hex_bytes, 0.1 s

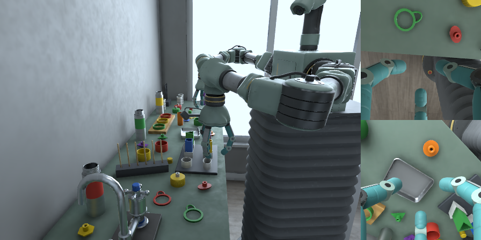R 122 360 1378, 0 100 -1, 3 -1 -100, 57, tips 0 -37 147, 32 18 147, -32 18 147. L 98 335 716, 0 100 0, -45 0 89, 46, tips 0 31 146, 27 -16 146, -27 -16 146. Base. Camera 546, -1 31 95, 100 2 0

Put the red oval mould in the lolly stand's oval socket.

87C6DA8317F77FE71E979800800800800800800800800800800800800800800800ACC800800800800800800800800800800800800
